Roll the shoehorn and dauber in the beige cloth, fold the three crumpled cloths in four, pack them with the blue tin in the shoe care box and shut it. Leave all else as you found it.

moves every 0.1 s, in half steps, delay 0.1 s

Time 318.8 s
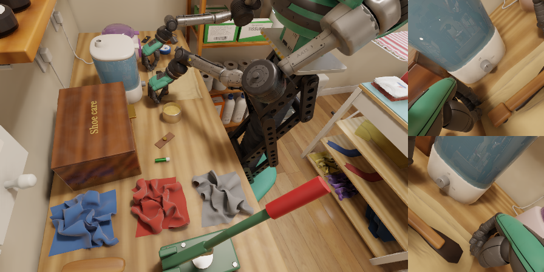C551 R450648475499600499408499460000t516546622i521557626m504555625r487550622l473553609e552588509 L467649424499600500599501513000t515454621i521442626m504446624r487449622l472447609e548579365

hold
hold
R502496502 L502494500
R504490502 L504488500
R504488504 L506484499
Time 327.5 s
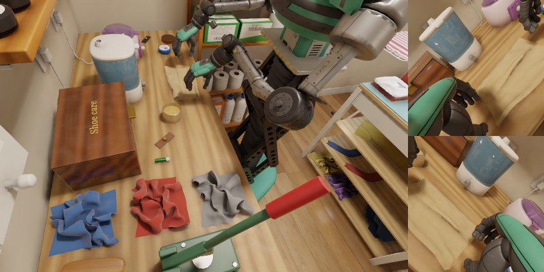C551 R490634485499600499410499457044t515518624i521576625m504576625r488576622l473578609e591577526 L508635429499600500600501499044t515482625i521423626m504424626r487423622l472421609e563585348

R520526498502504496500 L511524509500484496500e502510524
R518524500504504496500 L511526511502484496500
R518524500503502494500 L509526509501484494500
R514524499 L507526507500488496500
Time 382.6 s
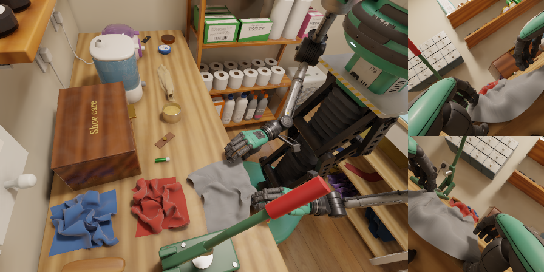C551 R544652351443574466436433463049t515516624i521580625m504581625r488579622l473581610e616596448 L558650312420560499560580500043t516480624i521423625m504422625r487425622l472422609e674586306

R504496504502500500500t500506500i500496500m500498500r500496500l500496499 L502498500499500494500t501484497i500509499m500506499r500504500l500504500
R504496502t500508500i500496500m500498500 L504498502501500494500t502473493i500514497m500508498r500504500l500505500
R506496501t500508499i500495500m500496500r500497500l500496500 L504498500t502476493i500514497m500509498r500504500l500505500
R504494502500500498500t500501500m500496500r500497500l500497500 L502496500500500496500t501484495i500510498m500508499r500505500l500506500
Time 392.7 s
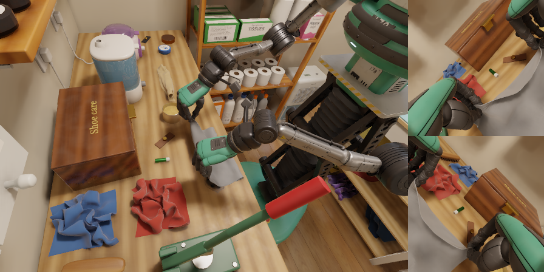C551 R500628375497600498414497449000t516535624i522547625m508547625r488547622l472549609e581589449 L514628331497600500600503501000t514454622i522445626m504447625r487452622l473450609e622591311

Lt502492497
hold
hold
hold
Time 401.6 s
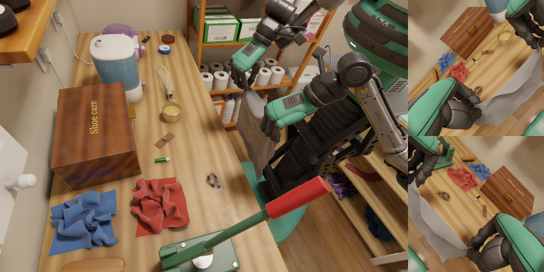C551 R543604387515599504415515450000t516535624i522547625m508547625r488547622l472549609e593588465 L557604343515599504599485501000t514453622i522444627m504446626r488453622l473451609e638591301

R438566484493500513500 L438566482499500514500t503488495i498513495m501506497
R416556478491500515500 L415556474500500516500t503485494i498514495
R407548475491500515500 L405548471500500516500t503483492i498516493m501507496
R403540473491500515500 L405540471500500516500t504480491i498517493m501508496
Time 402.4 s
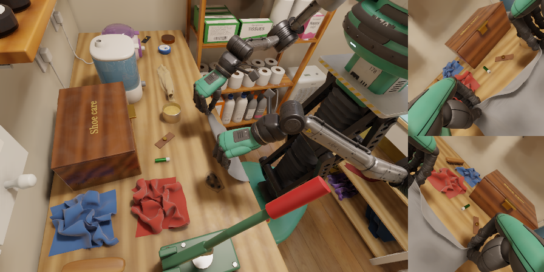C551 R509624378499600495414497449000t516535624i522547625m508547625r488547622l472549609e585589456 L523624334497600503600503501000t514453623i522444626m504446626r488453622l473451609e628591303

R409530473 L409528473m500509495
R417524476498500502500 L415524476
R432516480 L430516481
R471500493500500500500 L471502493500500500500
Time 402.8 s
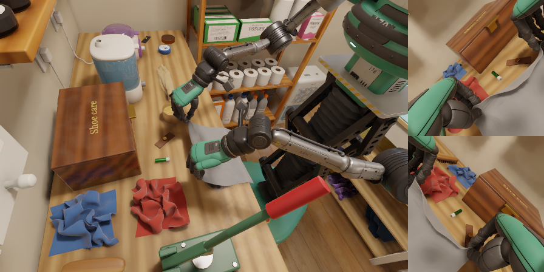C551 R492629373498600495414496449000t516535624i522547625m508547625r488547622l472549609e576586446 L507630329496600504600504501000t514453623i522444627m503447626r488453622l473451609e615587306

R516486504 L516486504500500498500
R551482513502502498500 L550480515500500498500t504481491i498517493m502508496
R564486518502502496500 L564484518500500496500t503489495i499513495m501506497
R568496518503500492500 L568498520499500492500t503487494i499514495m501506497e541510486
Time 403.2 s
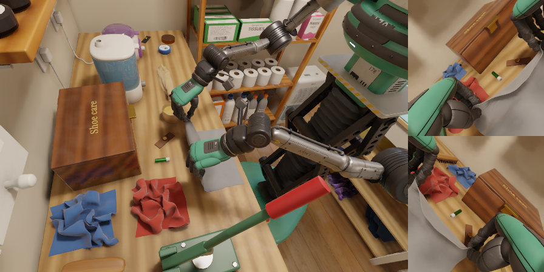C551 R499627375500600496414497449000t516535624i522547625m508547625r488547622l472549609e579588450 L513627331498600503600502501000t514453623i521444627m504447626r488453622l473451609e620589305

R564506518505500489500 L564508518499500488500t503484493i499516494m501507497
R541510510505500491500 L541510512501500490500t503481491i498517493m501508496
Lt504478489i497518492
R500500500 L500500500500500498500t502485494i497514495m501506497
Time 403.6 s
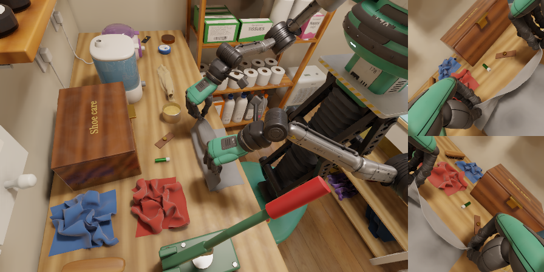C551 R508628378504600498414503449000t516535624i522547625m508547625r488547622l472549609e584589453 L523628333503600504600497501000t514453623i522445626m503447626r488453622l473451609e625590303

Lt502492497i498510496m501505498
hold
Li499511496
hold
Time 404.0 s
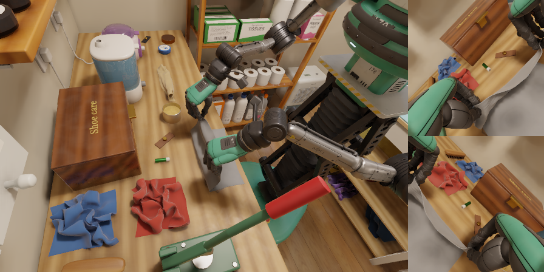C551 R508628378505600498414503449000t516535624i522547625m508547625r488547622l472549609e583589453 L522628333504600503600496501000t514453623i521444627m504447626r488453622l473451609e625590304

hold
Li499511496
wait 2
R521506506499500508500 L518506504497500508500
R549518513494500521500 L543518512494500521500
R572530519489500531500 L564530516493500533500t503490496i499512496m501505497
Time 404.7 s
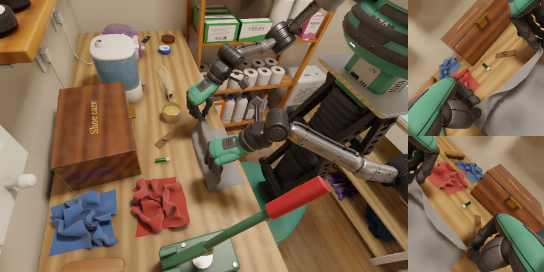C551 R511629379499600497414498449000t516535624i522547625m508547625r488547622l472549609e588590457 L525630334498600501600502501000t514453623i521444627m504447626r488453622l473451609e630591303

R578534521483500536500 L570534517496500539500
R572540521481500534500 L566540516498500540500
R562548518481500532500 L558548515500500538500t503487495i498513495m500506497
R552552515481500530500 L547552512499500534500t503484493i498514494
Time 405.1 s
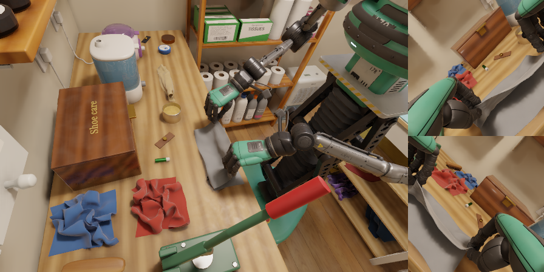C551 R525637382476596485417472451000t516535624i522547625m508547625r488547622l472549609e610591466 L537637337471596499596529501000t514453623i522445627m504447626r488453622l473451609e653592305

R543552512483500528500 L539552510499500532500t503482491i498516493m501507496
R535544509486500523500 L529542507499500528500t504479490i497517493m501508496
R527534505490500519500 L523534506500500520500t504477488i497519492m501509495
R516522504493500511500 L514522503499502512500t503481491i497516494m501508496
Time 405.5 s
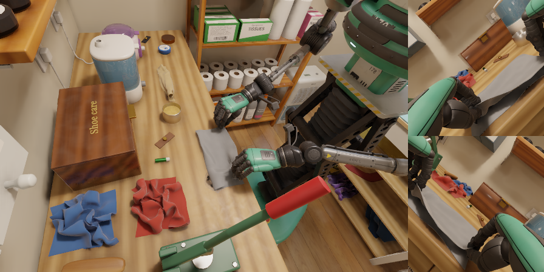C551 R531645384460589476424454455000t516535624i522547624m508546625r488547622l472549609e629591461 L543646339454589499589546501000t514453623i523445626m503447626r488453622l473451609e666593318

L506512501t503483492i497515494
R498502500500500502500 L500504500500500502500t502493497i494508497m501505498
hold
hold
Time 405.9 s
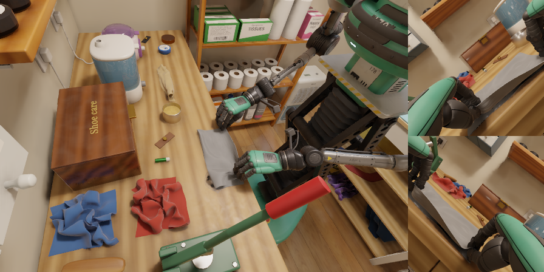C551 R532647384458587475425451455000t516535624i522547624m508546625r488547622l472549609e632591459 L544647339452588499588548501000t513452622i522447626m503447626r488453622l473451609e668593321

hold
hold
hold
hold
R498500500503500494500t502525489i497487493m497493496l500501500 L498498498499500494500t503493498i499508497m501504498r500499500l500499500
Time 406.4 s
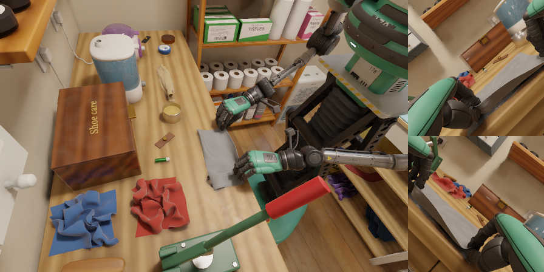C551 R532647384458587475425451455000t516535624i522547624m508546625r488547622l472549609e631591459 L544647339452588499588548501000t513452622i521447626m503447626r488453622l473451609e668593321

R500500500507500487500t501516494i499495497m497499498r500505500l499505500 L500498498501500486500t503500500i499503498m501500499r500495500l499495500
R500500502509500485500t499504499i500510502m498509500r500510500l500509500 L500500498500500482500t502510501i499496499m500495499r500494499l498487501
R500500502509500485500t499502501i499508501r500508500 L500502500500500482500t502509502i499499499m501499499r500493500l500494500
R500500502510500483500t499495501i499514500m500514500r500508499l500508500 L502500500500500480500t502517503i499494500m501494500r500490500l500491500
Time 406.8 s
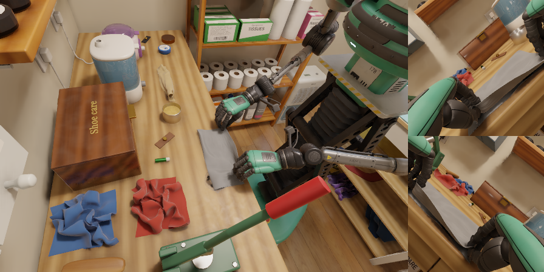C551 R532647385465591479421459454000t516537623i522552626m504552625r488554622l472555609e625591464 L544648339460591499591540501000t513453622i522444625m503444625r488449621l471443610e664592313

R502498504510500481500t499488501i498516499m500515500r500508499l500509500 L504500500500500478500t502522502i499489499m501488500r500488500l501490499
R504500504512500481500i499512500m500511500r500509500l500508500e454494522 L506500499500500478500t501516501i500488500m500487500
R506502503512500481500t500499500i500501500m500501500r500504501l501504500 L506500501500500478500t500501500i500499500m500499500r500498500l500499500e473496468
R506500503510500483500t501497500i500501500m500502500r500506501l501506500 L508500501500500480500t499500500i500499500m500499500r500496500l500497500
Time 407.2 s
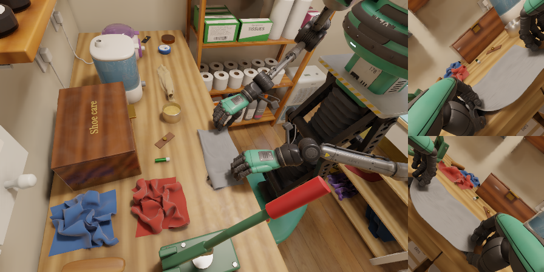C551 R533647385477596486417473451025t514528624i521568625m504567625r488563621l472565609e617590468 L546648339473596499596527501026t516474624i521433625m504433625r488436621l472433609e659592307

R506500503507500487500t501492500i500506500m500507500r500510500l500511500 L506500499500500484500t499505500i500494500m500494500r500491500l500492500
R506500503507500489500i500509500m500509500r500510500 L508500501501500488500t500509500i500490500m500490500r500489500l501489500
R509500505507500489500t500498500i500501500m500501500r500502500l500502500 L510500499501500488500t500501500i500498500m500499500r500498500l500498500
R517500508505500491500t500497500i500503500m500503500r500503500l500503500 L520502494501500490500t500503500i500497500m500497500r500497500l500497500
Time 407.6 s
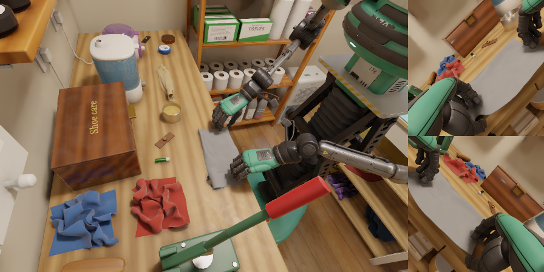C551 R535648386486599492415484450037t515521624i521573625m504573625r488573622l472575609e613590469 L548648339484599499599516501035t515478625i521428625m504428625r487428621l473425609e656591304

R525502512501500494500 L531502487t500502500r500498500
R529500513502500496500t500494500i500506500m500506500r500506500l500506500 L539500484500500496500t500507500i500494500m500493500r500493500l500493500
R529494513502500496500t500498500i500502500m500502500r500502500l500502500 L537494484500500496500t500502500i500499500m500499500r500498500l500499500
R521476510504500496500t500495500i500504500m500504500r500504500l500504500 L525476492499500494500t500506500i500495500m500495500r500495500l500495500
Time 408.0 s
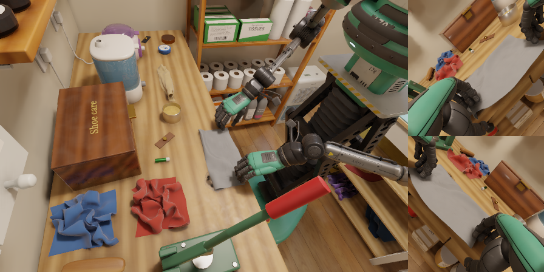C551 R540648389490599494414488450043t515518624i521576625m504576625r488576622l472579609e616588472 L554648336488599500599512501042t515481625i521425625m504424625r487424621l472422610e661589301

R509460505504500496500t500497500i500502500m500502500r500502500l500502500 L512458497499500494500t500502500i500498500m500498500r500498500l500498500
R479450492504496496500t500494500i500506500m500506500r500506500l500505500 L484450498499504494500t500507500i500493500m500493500r500494500l500493500
R456452482504494496500l500504500 L461452494499506494500r500495500
R441454475504492496500 L447456491501508494500
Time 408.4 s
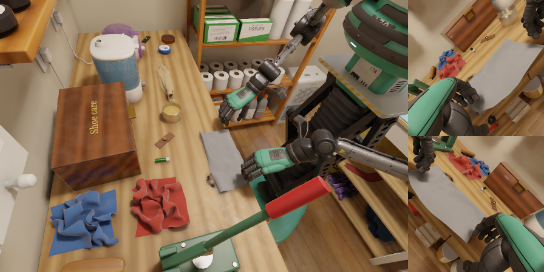C551 R540640389493600496415492448052t515514624i521580625m504580625r487581622l472583610e611588473 L554641335492600499600508500051t515486625i521420625m504420625r487420621l472417610e658588297

R439456472502492496500 L443456493501508494500m500499500
R439456472502490496500 L445456493500508496500
R445458475502492496500 L451456493500508496500
R466472485502494498500 L469470495
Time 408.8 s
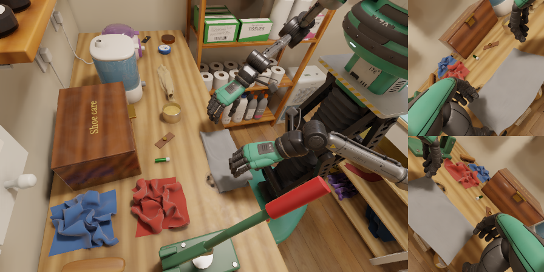C551 R528631383496600497418495443056t515512624i521582625m504582625r487583622l472585609e598589467 L544632334496600500600504494056t515489625i521418625m504417625r487417621l472415610e646589295

R487488493
R500498500500500500500
hold
L500500500
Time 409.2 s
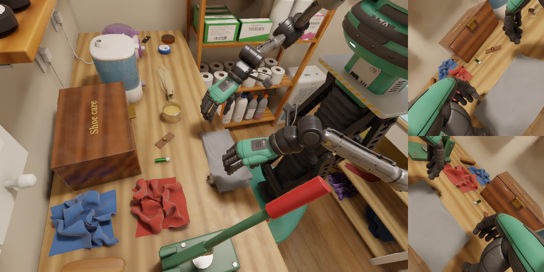C551 R525629382497600498419497442056t515512624i521582625m504582625r487583622l472585609e596589466 L541629333497600500600503493056t515489625i521418625m504417625r487417621l472415610e644588295

R497502494500492500500t500505500i500495500m500495500r500495500l500496500 L498502504500508500500t500495500i500505500m500505500r500505500l500504500
R493504487500480500500 L501504510498520500500
R490506479500470500500t500502500i500499500m500501500l500496500 L503506514496530500500t500497500i500501500m500501500l500504500
R490508477500466500500t500508499i500497500m500499500 L506508516494534503500t501489499i500505500m500502500
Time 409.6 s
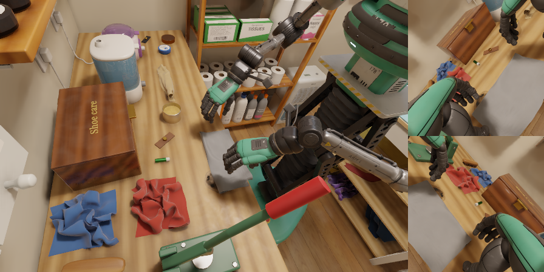C551 R524629381497600498424496435048t515515624i521578625m504578625r487579622l472581610e592588466 L541630335496600499599504484048t515485625i521422625m504422625r487421621l472419610e643587293

R490508477500464500500t500501500i500499500 L506508516496536502500t500498500i500501500m500501500
R490506477500464500500t500505500i500496500m500497500 L507508515496536502500t501491499i500506500m500504500
R490506475498464500500t500497500i500500501 L506506516496534500500t500504500i500499500m500501500
R490506475498466500500t500498500i500501500 L506506516496534500500
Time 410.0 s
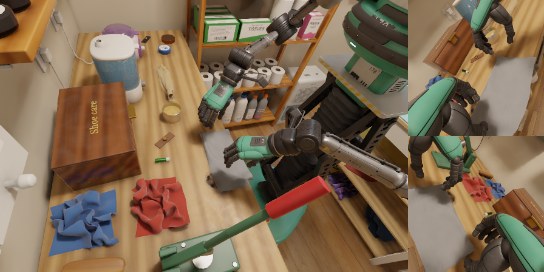C551 R522631376498600497442497418043t515519624i521576625m504578625r487578622l472580610e584585465 L542632338494600497592504460039t516478624i521425625m504424625r487422621l472420610e641584288

R490506477500466498500i500501500 L506506516496534502500m500499500
R490506477500466500500 L507508515496536502500
R493508473500464500500 L506510520496536502500
R499512466500464498500 L502512522496534502500
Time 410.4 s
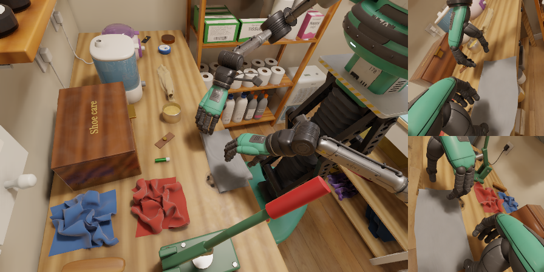C551 R520633371498600497464496407045t515517624i521577626m504577625r487578622l472580610e577583462 L543633341492600496579504439045t515483624i521423625m504423625r487422621l472420610e637581285

R500514462500464498500 L501516528498534504500
R502516460500466498500 L501518530498534504500
R502518462500466498500 L501516530498534504500
R500518462500466498500 L499516528498534504500
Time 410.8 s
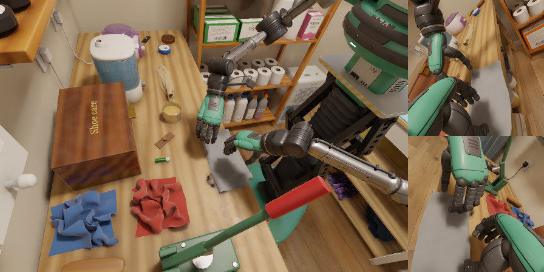C551 R520636363501600497487497401045t515517624i521577626m504577625r487578622l472580610e571582453 L543636346488599496563504422045t515483624i521423625m504423625r487422621l472420610e633581284

R500518462500464498500 L501518528498536504500
R500516460500464498500 L501518530498536504500
R502516460500466498500 L501516530496534504500
R502514462500466498500 L501516530496534504500
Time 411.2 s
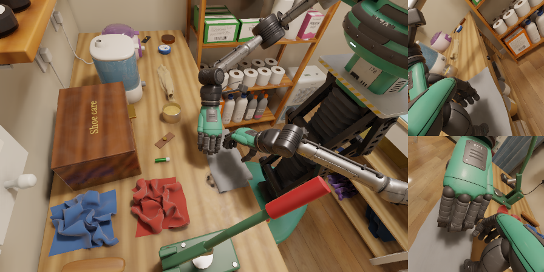C551 R521639355503600497512497401045t515517624i521577626m504577625r487578622l472580610e566580441 L543640352484599498541504409045t515483624i521423625m504423625r487422621l472420610e627580286

R501522470500472498500 L500524524498528502500
R500536484 L499538512
R500544496 L500544504
R502536502500500500500 L502536500
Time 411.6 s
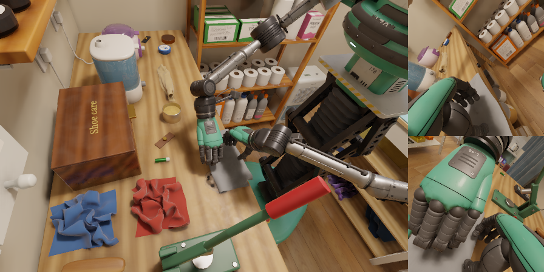C551 R521645350504600498527497404045t515517624i521577626m504577625r487578622l472580610e564579432 L543646356483598499527503404045t515483624i521423625m504423625r487422621l472420610e624582289

R500520502 L502522500
R500510500
R500506500
Rt500499501
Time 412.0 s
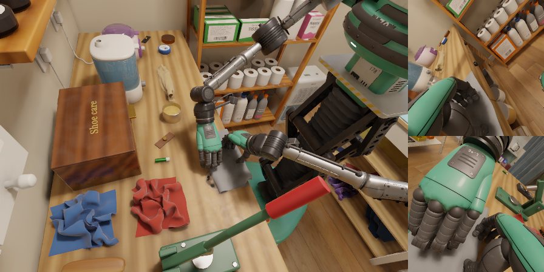C551 R521648350504600498527497404046t515517624i521577626m504577625r487578622l472580610e564579430 L543649356482598498527503404046t514484624i521423625m504423625r487422621l472420610e624582290

hold
hold
Rt499500500 Lt501500501
Rt499502500i500498500m500498500r500498500l500499500 Lt501497501i500502500m500502500r500503500l500501500
Rt500508499i500496499r500494500l500494500 Lt501493500i500504500r500506500l500507500
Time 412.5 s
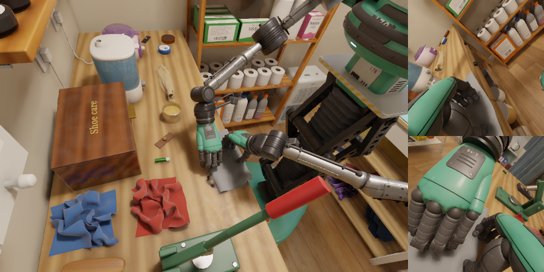C551 R521648350504600498527497404046t515516625i521577626m504577625r487578622l472580610e564579430 L543649356482598498527503404046t514484624i521423625m504423625r487422621l472420610e624582290

Rt501516498i500492499m500497500 Lt502484497i500508499m500504499r500506500
Rt501521496i500490498m500495499r500495500l500495500 Lt502479496i500510499m500505499r500505500l500506500
Rt501515497i500493499r500496500l500496500 Lt502486497i500507499r500504500l500504500
Rt500505499i500496500m500496500r500495500l500495500 Lt500497500m500503500r500505500l500504500
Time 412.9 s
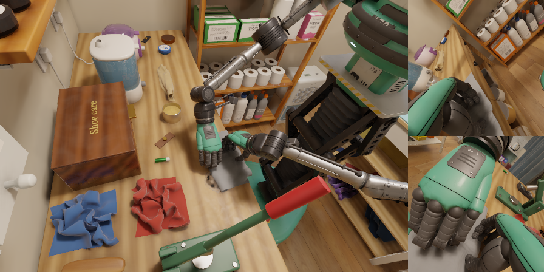C551 R521649350504600498527497404023t516532622i521568624m504573624r488572622l472574610e565579431 L543649356482598499527504404023t516468622i521431625m504428624r487429621l472427610e624582290

Rt499497501i500499501m500497501r500495500l500495500 Lt500503501m500503500r500505500l500505500
Rt499495502i500500501r500496500l500496500 Lt499505502i500500501r500504500
Rt499495501r500497500l500497500 Ll500503500
Rt500495501i500502500m500500501r500501500l501500500 Lt500505502i500499501m500499501r500499500l500499500
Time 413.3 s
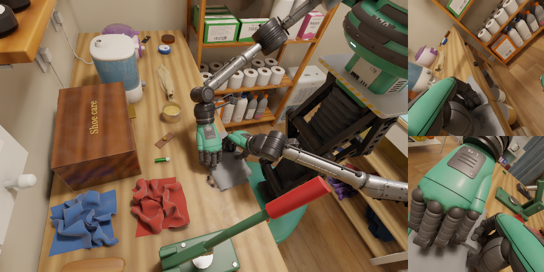C551 R521649350504600497527496404021t516532623i521566625m504570625r488566622l472568610e565579431 L543649357482598499527504404021t515469623i521433625m504431624r487434621l472432610e624582290

Rt499492501i500505500m500502500r500505500l500505500 Lt500507501i500496500m500497501r500495500l500495500
Rt499491502i500506501r500507500l500507500 Lt500509501i500495500m500497501r500493500l500493500
Rt499491502m500503501r500506500l500506500 Lt500509501i501495500m500497500r500494500
Rt500491502 Lt500509501i501496501
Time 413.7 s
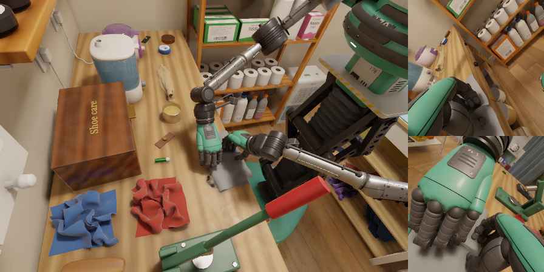C551 R521649350504600497527496404029t515528623i521571625m504571625r488571622l472573610e565579431 L543649356482598499527504404029t515473623i521430625m504429625r487429621l472427610e624582290

Rt500491501i500501500m500501500 Lt501508501i501497501
Rt500491501 Lt501507501i500497501
Rt500491501 Lt502506501
hold
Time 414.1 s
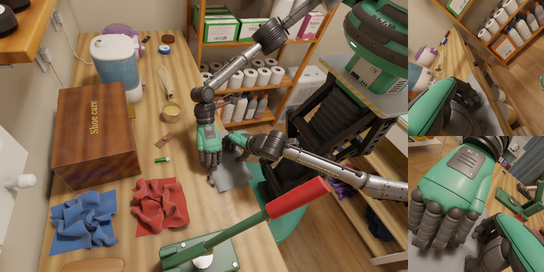C551 R521648350504600498527497404035t515522624i521572626m504573625r487573622l473575610e564579430 L543649356482598499527504404037t514479624i521427626m504427625r487427621l472426610e624582290

Rt499498501i500498500m500498500r500498500l500499500 Lt501500500i500501500m500503500r500502500l500502500
Rt500506499i500496499m500499500r500494500l500494500 Lt501493499i500505499m500502500r500506500l500505500
Rt501514497i500492498m500497499 Lt502484497i500509498m500504499
Rt501520495i500490498m500495499r500495500l500495500 Lt503477494i500513497m500504498l500504499
Rt501518495i500491498 Lt503478493i500512497m500506498r500503500l500503499
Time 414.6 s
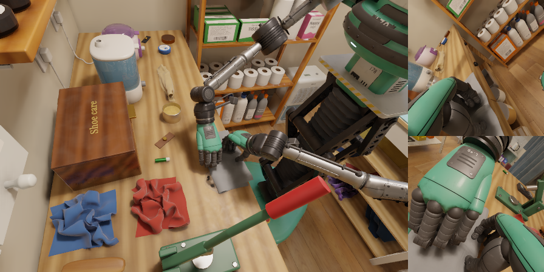C551 R521649350504600498527497404025t516529623i521566624m504570625r487568622l473570610e564579431 L543649356482598499527504404023t515470623i521433624m504430625r487432621l472430610e624582290

Rt501517495i500491498m500494499r500497500l500497500 Lt502486495i500509498m500505499r500503500l500503500
Rt501508498i500494499r500497500l500496500 Lt500496500i500504500r500504500l500503500
Rt501507498i499494498m500495499r500496500 Lt500497500i500505499m500503500r500504500l500504500
Rt500503499i499495499m500496500r500496500l500496500 Lt500498500i500505499m500503500r500504500l500504500
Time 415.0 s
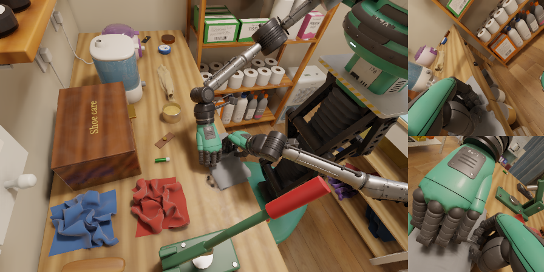C551 R521649350504600498527497404004t516543620i521561624m504565624r488564622l472566610e565579431 L543650356482598499527504404002t517456619i521441623m504436623r487436621l472434609e624582290

Rt501507497i499492498m500496499 Lt501494498i499506498m500504500r500504500l500504500
Rr500498500 Lt501495499i499506499
Rt501511496i500490497m500495499r500498500l500498500 Lt501490496i499509497m500504499r500502500l500502500
Rt501512495m500495499 Lt502488495i500510497m500505499r500502500l500502500
